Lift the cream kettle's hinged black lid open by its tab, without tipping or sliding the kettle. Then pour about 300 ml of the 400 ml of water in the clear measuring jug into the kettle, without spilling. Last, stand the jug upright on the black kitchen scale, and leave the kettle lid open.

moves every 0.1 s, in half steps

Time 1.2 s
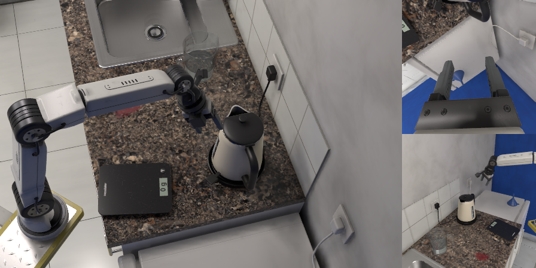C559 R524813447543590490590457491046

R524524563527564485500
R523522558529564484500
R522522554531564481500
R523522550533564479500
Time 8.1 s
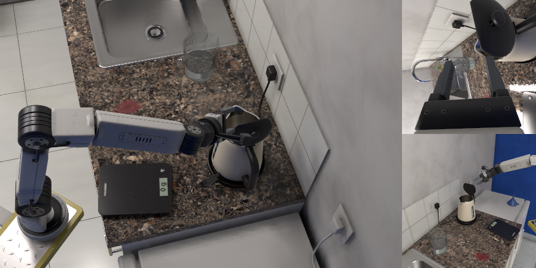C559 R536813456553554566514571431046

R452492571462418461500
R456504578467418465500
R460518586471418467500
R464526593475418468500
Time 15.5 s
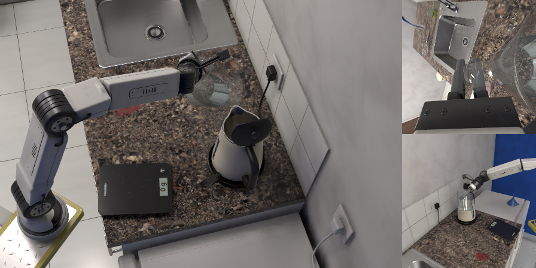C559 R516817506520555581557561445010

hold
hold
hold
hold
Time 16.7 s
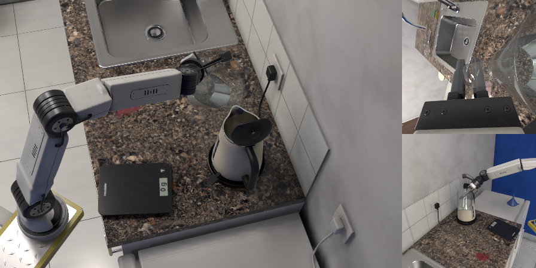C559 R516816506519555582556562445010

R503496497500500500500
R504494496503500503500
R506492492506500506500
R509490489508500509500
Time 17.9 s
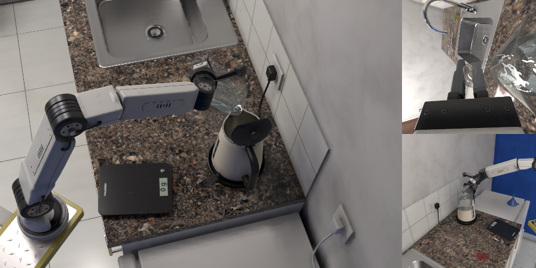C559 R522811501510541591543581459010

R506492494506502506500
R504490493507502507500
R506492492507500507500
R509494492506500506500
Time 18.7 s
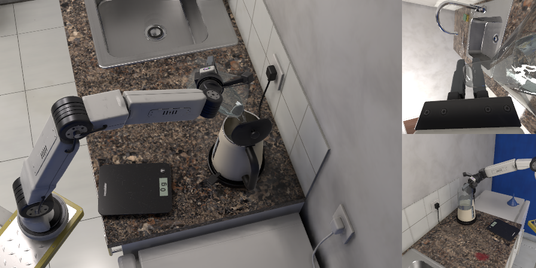C559 R525809498506533594534588467010

R507490490508500506500
R507492490506500506500
R507492493506500506500
R507492493507500507500
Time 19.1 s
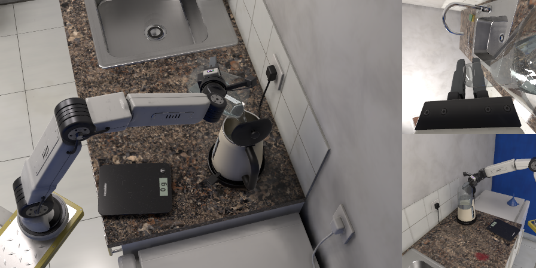C559 R526807496505528596529591471010

R509492492507500507500
R509492492506500506500
R509490492506500506500
R509490492507500507500
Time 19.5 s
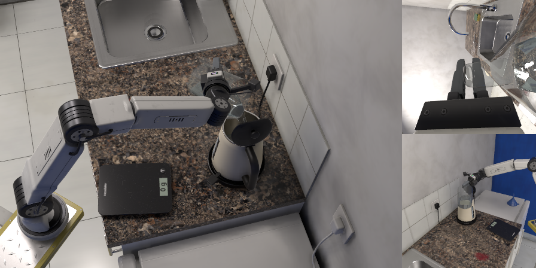C559 R528806495503524597525594476010

R507492493506500506500
R506494494504500504500
R504494496504500504500
R503494494
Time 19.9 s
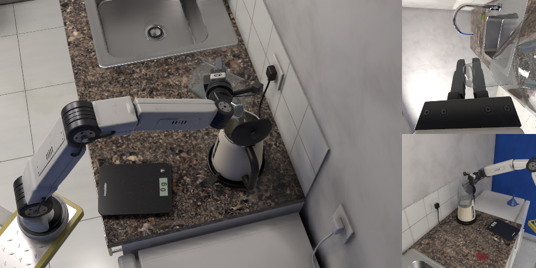C559 R529804493502521598521596479010

R501496496501500501500
R501498499
R500500500501500501500
hold
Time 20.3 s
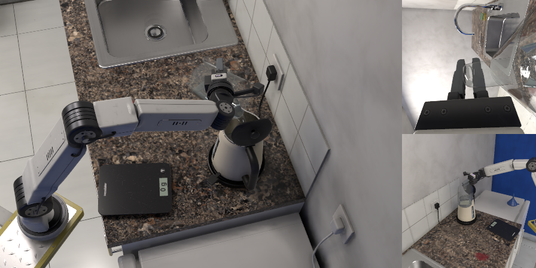C559 R530804493502520598520596480010

R500498500
hold
hold
R500500500
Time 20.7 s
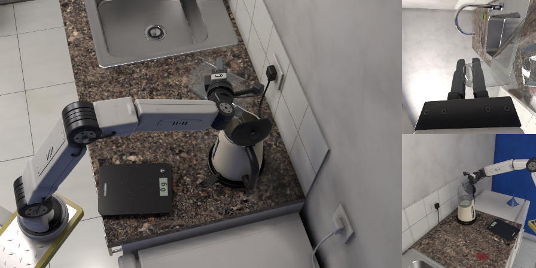C559 R530804493502520598520596480010

hold
hold
R497502503499500499500
R494504506496500496500
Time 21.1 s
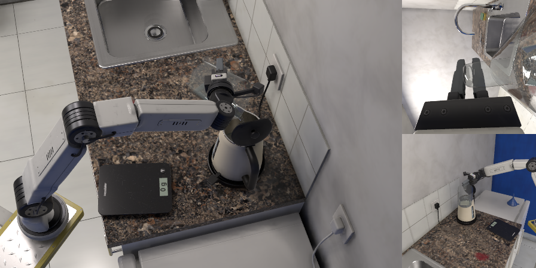C559 R530804493502520598520596480010

R490510510492500491500
R486514514487500487500
R480520519483500483500
R473522524479500478500
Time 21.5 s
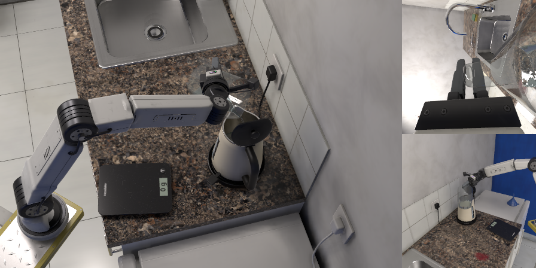C559 R527807496505528596529591472010

R473522526476500476500
R474522525476500476500
R478520521479500478500
R483516517483500483500
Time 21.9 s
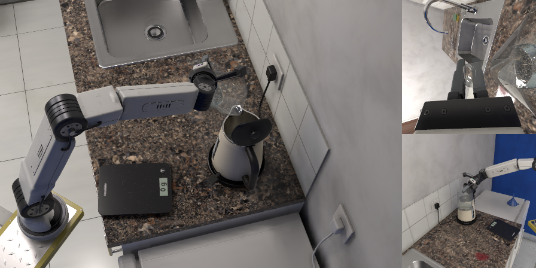C559 R521812501511542590544579457010

R487510513487500487500
R493506507493500493500
R496502501496500496500
hold
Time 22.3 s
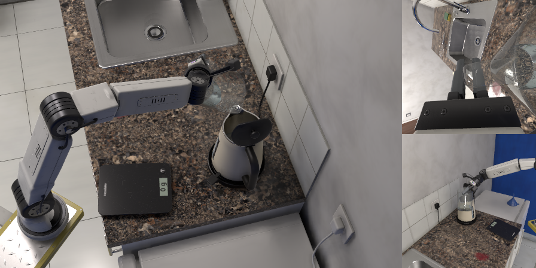C559 R519814503514547587549573452010

R500498500
hold
hold
hold
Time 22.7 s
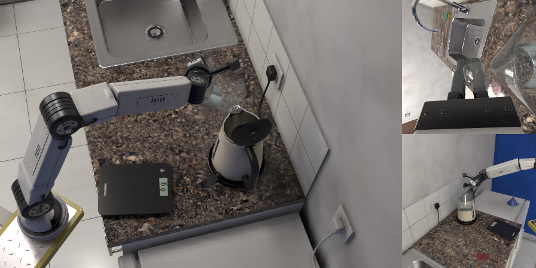C559 R519814503514547587549573452010

hold
R497502503497500497500
R493506507493500493500
R484514512487500487500
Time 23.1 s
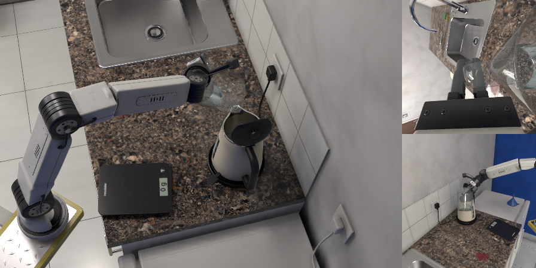C559 R519814504515549586551571451010

R477522517483500483500
R474530522476504478500
R471534525474510475500
R476538524475518477500
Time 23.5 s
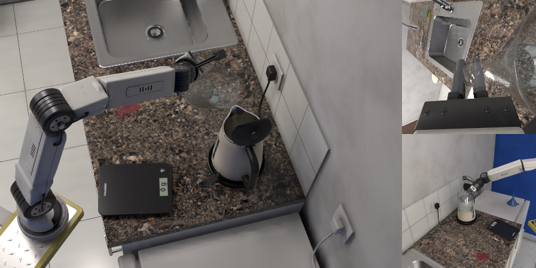C559 R514821508526559576558554439010

R483536520476522481500
R488526511482520487500
R493520507487518490500
R494516503490516493500
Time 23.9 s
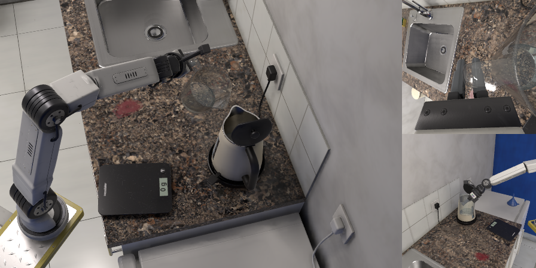C559 R511827511543565563553538424010

R496514501492514494500
R496512499492512494500
R496514499492512494500
R494514497492512497500
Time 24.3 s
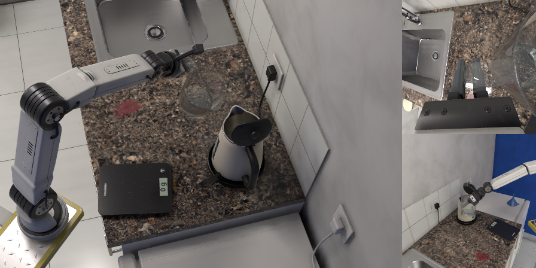C559 R510830511552566555547532418010

R497512494492512497500
R496512493490514496500
R494514491490516496500
R493518487489520494500
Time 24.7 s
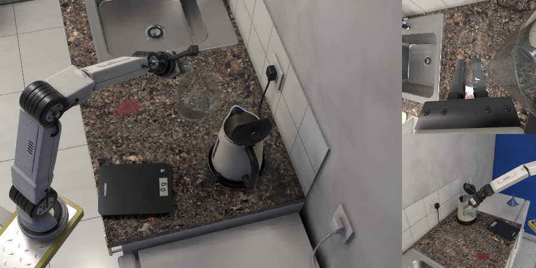C559 R509833510558568545539526411010

R490524479486524494500
R488530470483530494500
R484534460483534494500
R478538452483536494500
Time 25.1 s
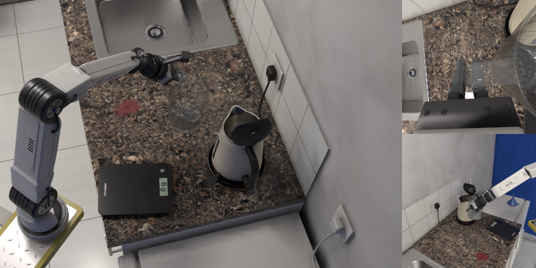C559 R506839504568569524520514403010

R471542439483536497500
R464544429482534498500
R456548420482534501500
R449552416484532501500
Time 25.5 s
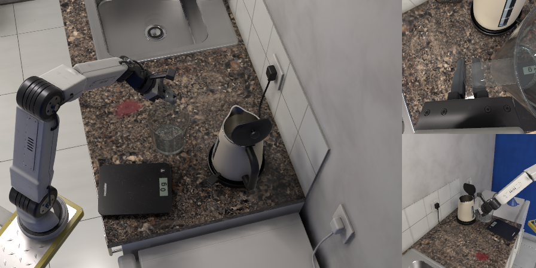C559 R499849490572569497494502400010

R442554414487528501500
R438552415493524501500
R438552427496516501500
R443550441497510500500
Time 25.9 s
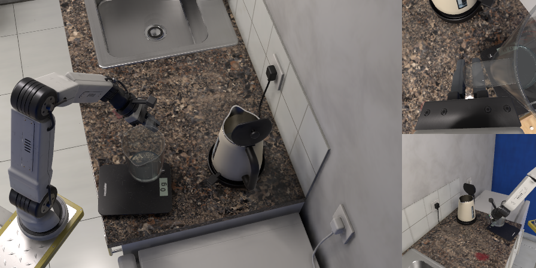C559 R486860472570569482477497403010

R454548458
R465542470
R476538481
R486532488
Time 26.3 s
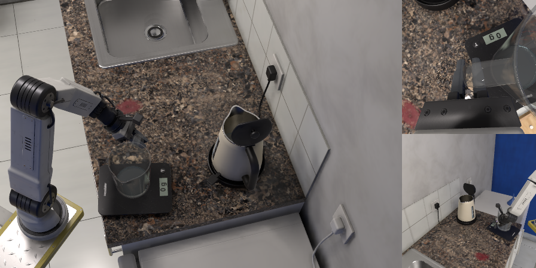C559 R478870465570569480475497403010

R492528494
R493522496
R497516497
R499510499499500501500
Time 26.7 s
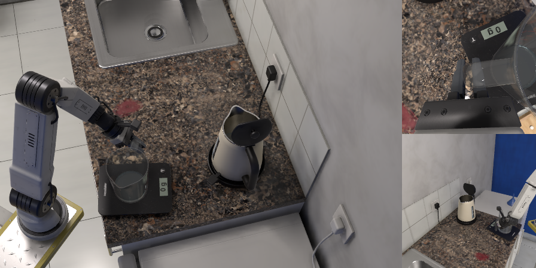C559 R477875464570569480476497403010

hold
hold
R500500500500500500525
R500502500
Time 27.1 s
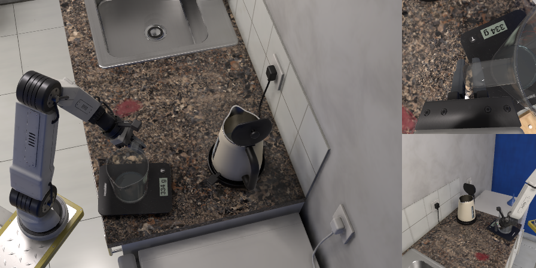C559 R477875464569570480476496403011

R500502500501500499500
hold
hold
R496496501
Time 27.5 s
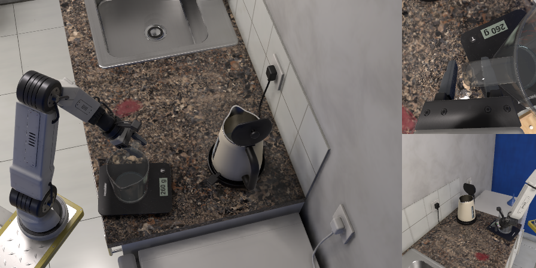C559 R477875464569569480476497403035

R489488503
R476474507
R463456511
R453438515
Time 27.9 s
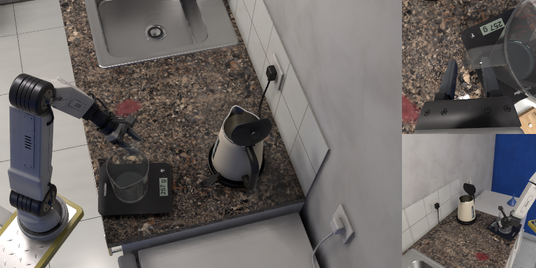C559 R472870466569569480476497403035

R446424516
R446418516
R452418513
R466432511
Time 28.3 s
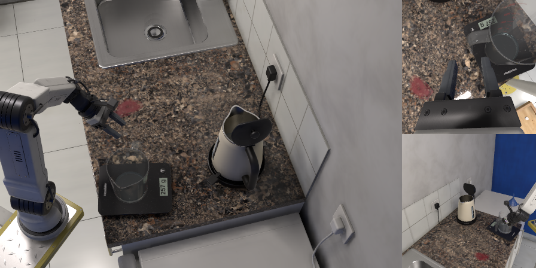C559 R461853469569569480476497403035

R479452507
R490474504
R497490500
R500498500
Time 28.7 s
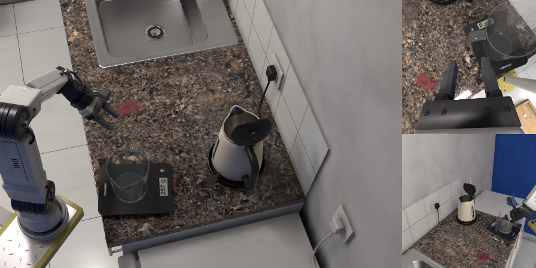C559 R458846470569569480476497403035

hold
hold
hold
hold
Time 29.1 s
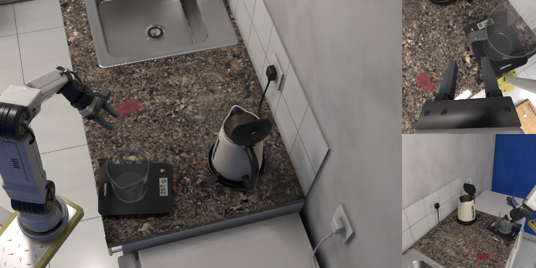C559 R458846470569569480476497403035

hold
hold
hold
hold
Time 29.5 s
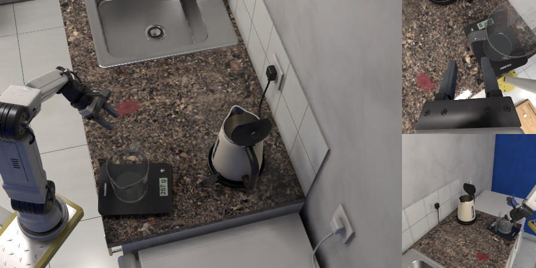C559 R458846470569569480476497403035

hold
hold
hold
hold
